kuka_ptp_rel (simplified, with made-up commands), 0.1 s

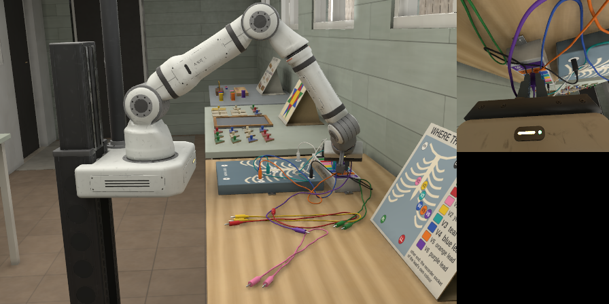R joints 4 52 97 67 52 -139, 645 120 883, 10 72 -69, -99 14 0, 10. Torso joints 542. Base. Camera 410 -1461 1312, -8 97 -23, 100 7 -3

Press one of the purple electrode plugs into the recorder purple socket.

PTP_REL {A1 0.14, A2 0.06, A3 -0.04, A4 -0.08, A5 0.06, A6 -0.06}
GRIP(0.5)
